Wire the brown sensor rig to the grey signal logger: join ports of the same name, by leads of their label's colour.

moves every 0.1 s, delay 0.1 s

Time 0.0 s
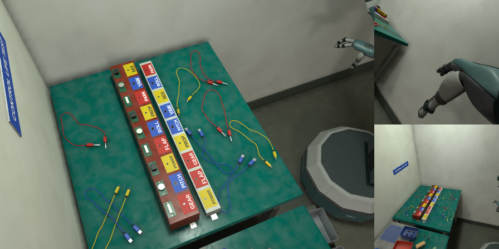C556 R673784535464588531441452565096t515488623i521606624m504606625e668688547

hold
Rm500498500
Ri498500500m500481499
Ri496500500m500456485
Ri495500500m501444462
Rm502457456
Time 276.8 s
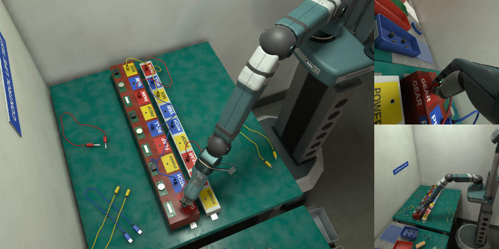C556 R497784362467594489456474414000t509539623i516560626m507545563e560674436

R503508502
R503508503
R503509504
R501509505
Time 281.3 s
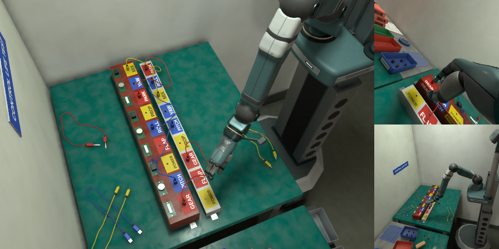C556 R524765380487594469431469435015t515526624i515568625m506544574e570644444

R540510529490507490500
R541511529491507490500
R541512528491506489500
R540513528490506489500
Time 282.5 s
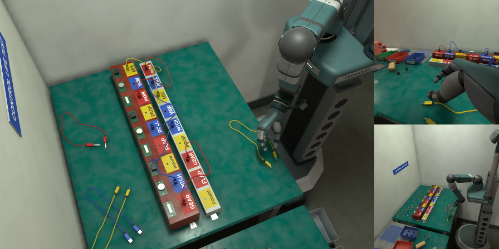C556 R576782416516571431406490468016t515526624i515568625m506544574e573671428

R517519516493504491500
R509511511
R503503504499501498500
R500500500
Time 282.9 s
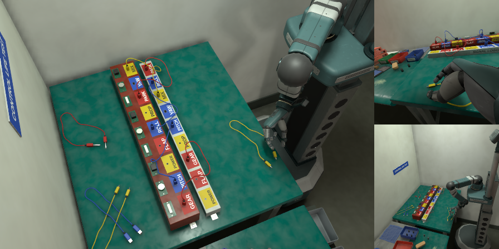C556 R584789421521561424404500474016t515526624i515568625m506544574e575689425

hold
hold
hold
R500509501
R500519501501499501500
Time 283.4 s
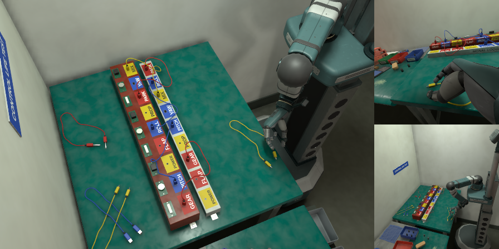C556 R584790421521561423403501474016t515526624i515568625m506544574e575689425

R500523501
R500522501
R499520501
R499517500
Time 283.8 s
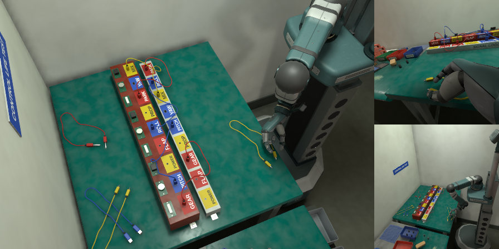C556 R584799422521562424404500473016t515526624i515568625m506544574e575697425

R500510500
R500503501
hold
Rt500505500i499496500
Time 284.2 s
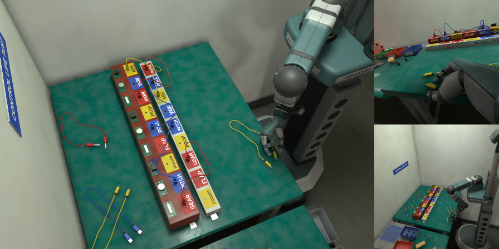C556 R584803422521562424404499474016t515526624i516568625m506544574e575702425

hold
Ri499495500
Rt500504500i500494500
Rt500499500i500493499
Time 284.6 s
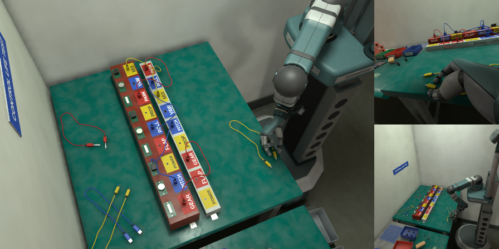C556 R583803422520562424404499474011t515529624i516567626m506544574e575702425

Ri500491499
Ri500491499
Ri500491499
Ri500490499
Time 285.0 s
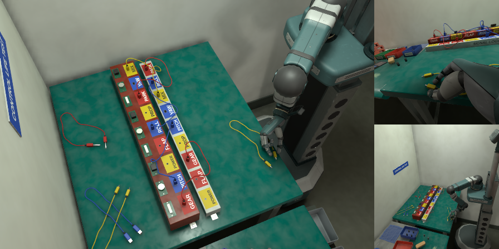C556 R583803422520562424404499474010t515528624i516563627m506544574e575702425

Ri501490499
Ri501489498
Rt500505499
Rt501509498i502489496m500500497
